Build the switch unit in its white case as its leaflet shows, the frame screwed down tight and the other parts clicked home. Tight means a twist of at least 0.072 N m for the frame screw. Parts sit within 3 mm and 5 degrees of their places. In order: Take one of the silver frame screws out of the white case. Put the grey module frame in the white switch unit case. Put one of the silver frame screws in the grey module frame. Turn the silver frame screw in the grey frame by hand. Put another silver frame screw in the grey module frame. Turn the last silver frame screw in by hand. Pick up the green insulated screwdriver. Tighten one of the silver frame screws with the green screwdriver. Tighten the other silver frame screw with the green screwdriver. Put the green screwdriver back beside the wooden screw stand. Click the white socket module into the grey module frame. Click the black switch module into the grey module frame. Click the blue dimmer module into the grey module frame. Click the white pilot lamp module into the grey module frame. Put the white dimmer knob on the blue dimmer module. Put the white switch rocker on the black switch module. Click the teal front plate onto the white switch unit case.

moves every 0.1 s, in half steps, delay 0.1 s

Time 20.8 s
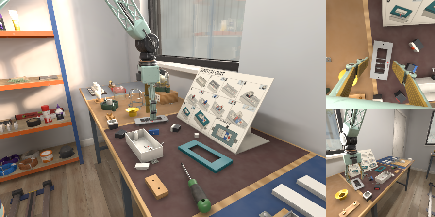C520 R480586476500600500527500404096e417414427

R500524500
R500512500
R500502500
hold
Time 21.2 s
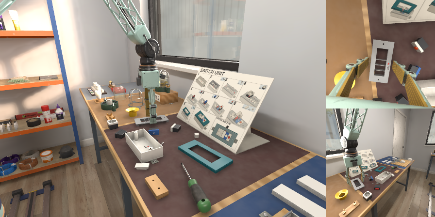C520 R480591476500600500527500404096e419416429

hold
R500500500500500500481
hold
hold
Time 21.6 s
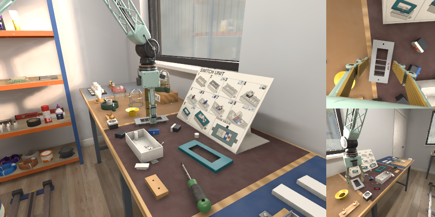C520 R480591476500600500527500404094e419416428

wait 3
R500500500500500500496
hold
hold
R501494498500504500500
R501486494500510500500
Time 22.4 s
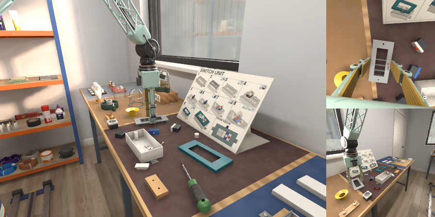C520 R480591476500600500527500404079e419416429

R498474486500526500500
R498470477500546500500
R497470468499560502500
R497474463499568502500
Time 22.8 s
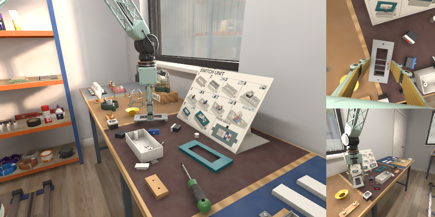C520 R480585472501600501501501400079e417413425

R499478460499572502500
R499480460499572502500
R496482461497572501500
R496484461497572501500
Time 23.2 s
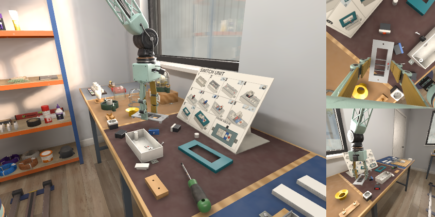C520 R479580464500600501448501414079e415408419

R499486460497572501500
R499488460499572502500
R499490460499572502500
R497490459498572499500
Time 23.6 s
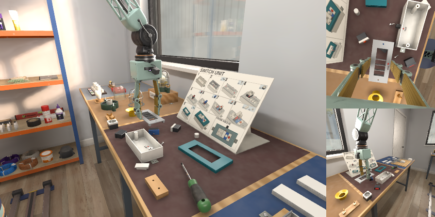C520 R479578455500600501411500455079e414404413

R496490461498572499500
R498490462497570501500
R499492460499572502500
R499494460499572502500
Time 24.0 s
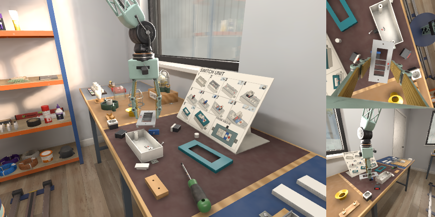C520 R478576446500600501400500508079e412401407

R497492459498572499500
R497494459497572501500
R496494461499572502500
R498496462499572502500
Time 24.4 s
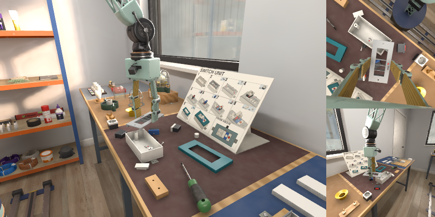C520 R478574437500600501420500560079e412399402

R497496459497572501500
R499496460498572499500
R498496462498572499500
R498498462499572502500
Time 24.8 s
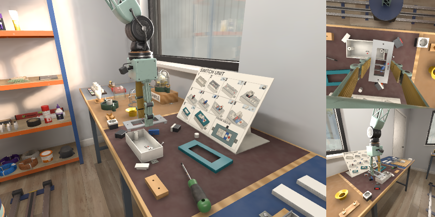C520 R477573429500600501464500593079e411397397

R497500463499572502500
R498502462497572501500
R497502463498572499500
R497502463498572499500
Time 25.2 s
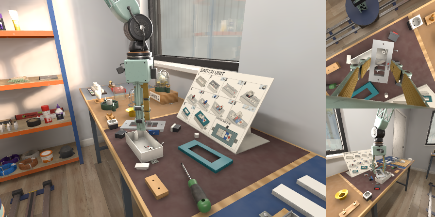C520 R477573420500600500519500598079e411395392

R497502463500572500500
R500506467500572500500
R498508471497568501500
R498510472497562501500
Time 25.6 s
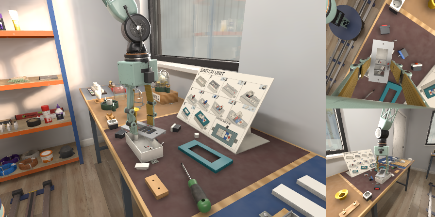C520 R477575413500600501568499573079e411394388

R497508479497548501500
R500506487500530500500
R500502496500514500500
R501500498
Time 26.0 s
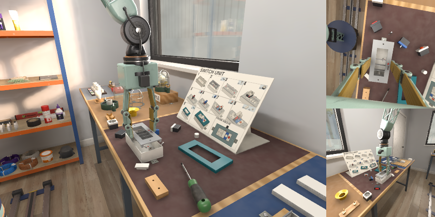C520 R476576409500600500587500549079e412395386

hold
hold
hold
R500504500
R501508498
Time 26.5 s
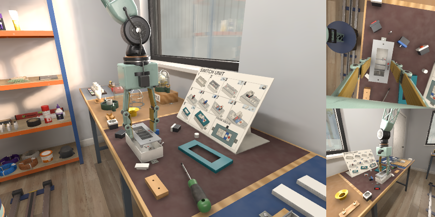C520 R476576409500600500588500548079e413395386

R502516496
R502522496
R501524498
R500522500
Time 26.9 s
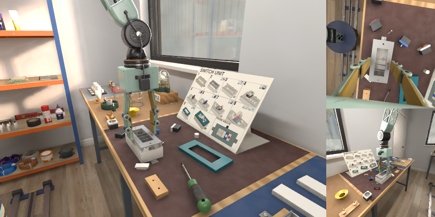C520 R477579408500600500588500548079e415396387

R500516500
R500512500
hold
hold
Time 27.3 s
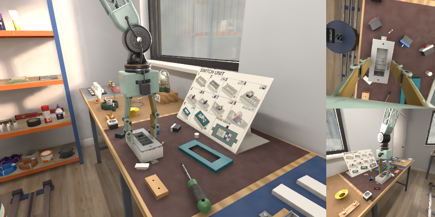C520 R477583408499600501587500548079e417398387

R500500500500500500500
hold
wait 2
R500500500500500500517
hold
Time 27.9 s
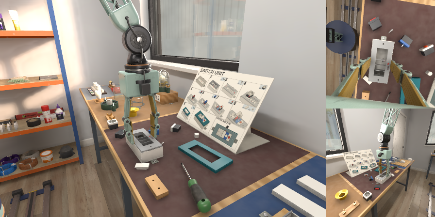C520 R477583408500600501588500548079e417398387

hold
hold
hold
hold
R499494502500502500500
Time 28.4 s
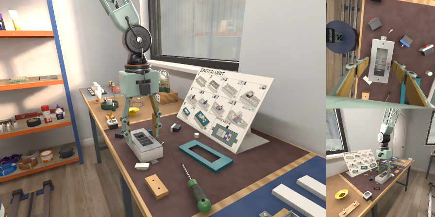C520 R477583408500600501588500548096e417398387

R497486505500506500500
R493472523500514500500
R490464544500526500460
R485470566500538500460
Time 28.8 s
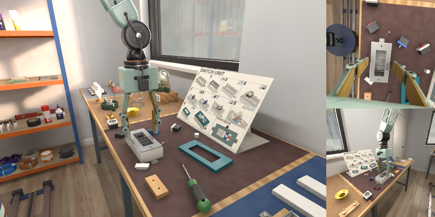C520 R476578412500600501591500541096e415396388

R481486579500544500460
R479502587500546500460
R480514586500548500460
R482528580502546501460
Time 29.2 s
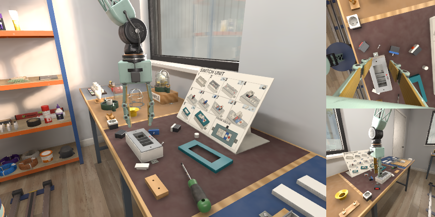C520 R471576429501600499600499508062e409395397

R482536576504544502467
R485538559504536502500
R489536543504528500500
R494528526504518500500
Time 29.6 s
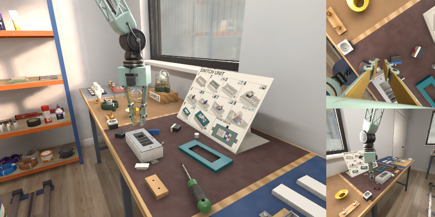C520 R468583444500600498598500478022e411401408

R497516512503508499500
hold
R500502500
R500500500502500501500
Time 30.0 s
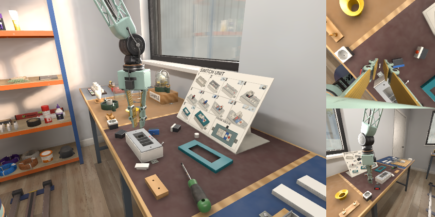C520 R467586446500600499596499472022e413403412

hold
hold
hold
R500506500500496500500
R498514499500492500500
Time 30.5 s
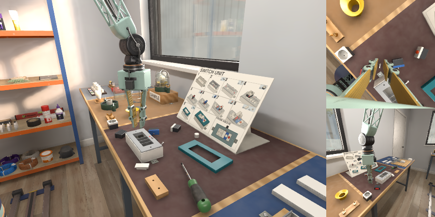C520 R467587446500600500596500472022e413403411

R496526498500490500500
R496530500500490500500
R497524501
R500514500500498500500
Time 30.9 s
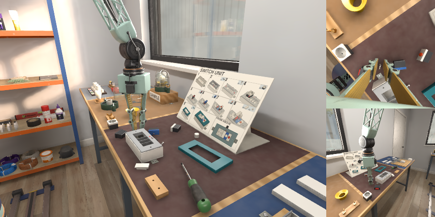C520 R467591446500600500598500478022e416406413

hold
hold
hold
R498500499500500500478
hold
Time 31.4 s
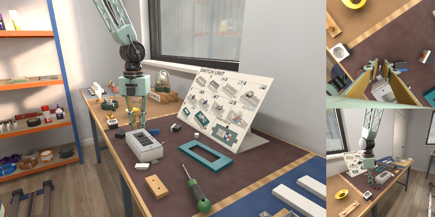C520 R467593446500600500598500479022e417407414

hold
hold
hold
hold
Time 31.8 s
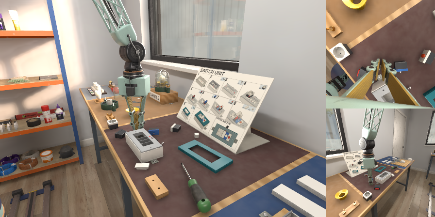C520 R467593446500600500598500479008e417406414

hold
hold
R500494500502500501500
R501486498504498502500
R501476494509494504500
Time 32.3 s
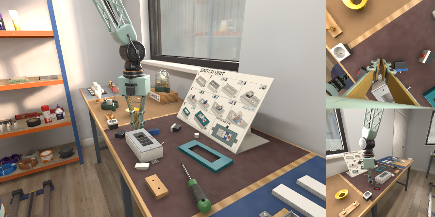C520 R467592446500600501598500480007e416406413

R500472491514492507500
R501472487520490509500
R502474486523488513500
R503474484526486515500
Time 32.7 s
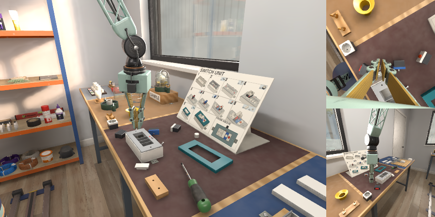C520 R467586444495599511599507487007e416403406

R504476482531486514500
R503476479535484514500
R504478478538484513500
R506478474544482514500
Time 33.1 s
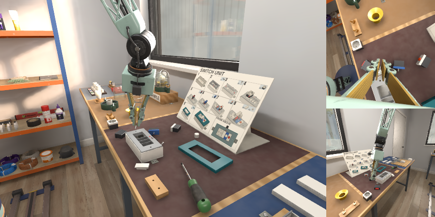C520 R467581440483593531598518501007e421402393

R505478471549480514500
R505480467555480515500
R505482465560480513500
R509486462563482512500
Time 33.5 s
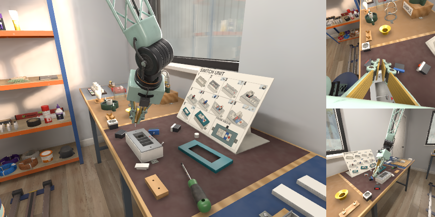C520 R468576434469575558595521523007e434408377

R506490463564482510500
R505498465562486509500
R502506468558488507500
R503512470557490507500
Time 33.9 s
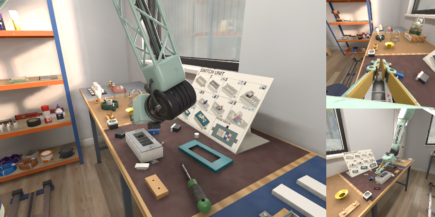C520 R469574426457543580590512542007e454427360

R502514477547494504500
R501514483535496505500
R498510490521498503500
hold
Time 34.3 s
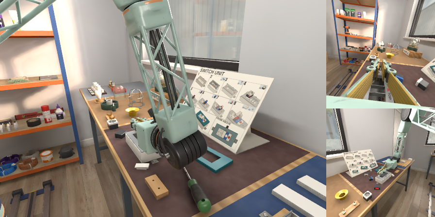C520 R470577421453516587588500548007e470450350

hold
hold
hold
hold
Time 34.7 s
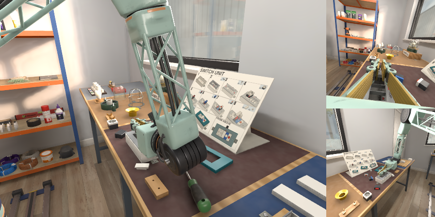C520 R470577421453514587588500548007e471453350

R500504500494500499500
R499508502492500498500
R499508502494500499500
R500510500
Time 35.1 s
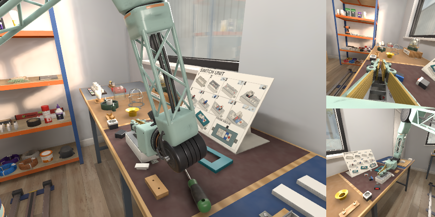C520 R470578421453518586588501548007e471452350

R500512500
R500512500
R500512500
R500512500
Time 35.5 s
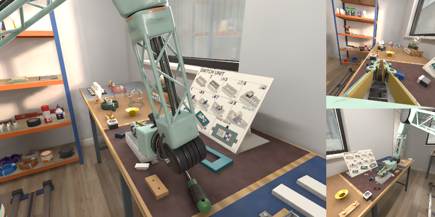C520 R470580421453518586588502548007e471453350

R500510500
R500506500
hold
hold
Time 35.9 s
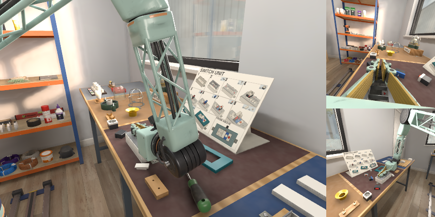C520 R469582421453518586588502548007e472455350

hold
R500498500500500500511
hold
hold
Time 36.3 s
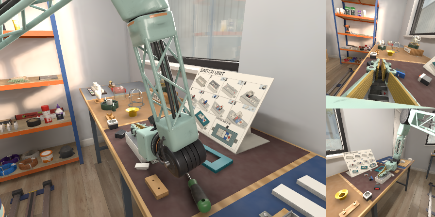C520 R469582421453518586588502548009e472455350

hold
hold
hold
R500496500495500496500
R500492500488500492494
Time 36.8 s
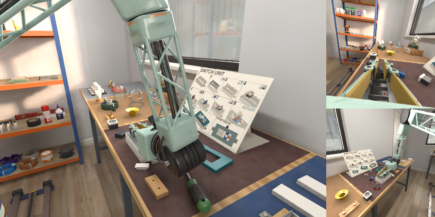C520 R470582421453519586588501548019e472455350

R500488500474500485500
R499488502463500480500
R496486503456500475500
R498492504453500473500
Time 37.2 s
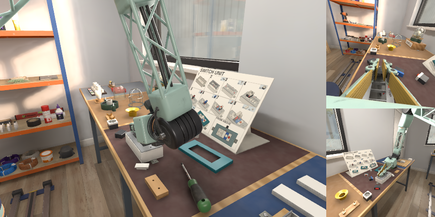C520 R469580422457540581588501547013e463440353

R496494503452498475500
R498494504450498474500
R497496505446498470500
R496494505444498469500
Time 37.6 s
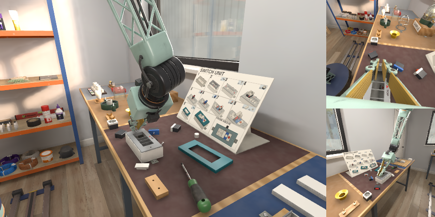C520 R469579422467572561588501547013e444416365

R497496507444498469500
R497498507445498472500
R496500509450500474500
R497502507458500476500
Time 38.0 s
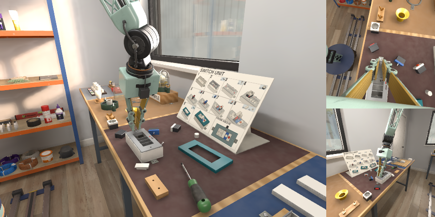C520 R468578423485595528588500548013e422400381

R497502505465498481500
R497502505470498484500
R498504504476500489500
R496502503486500493500
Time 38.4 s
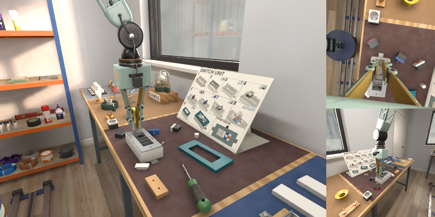C520 R468578425498600505588499548013e411395393

hold
hold
hold
hold
hold
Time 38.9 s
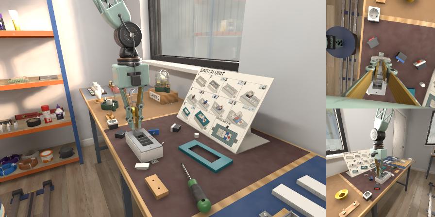C520 R467578425500600500588500548013e409395396

R498506504
R496510509
R494512513
R492508512
R490504507
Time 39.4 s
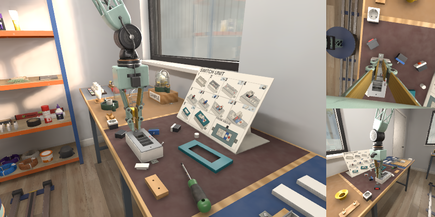C520 R467580427500600500588500548013e410396398

R491502496
R506500474
R519500456
R522500468499500502500
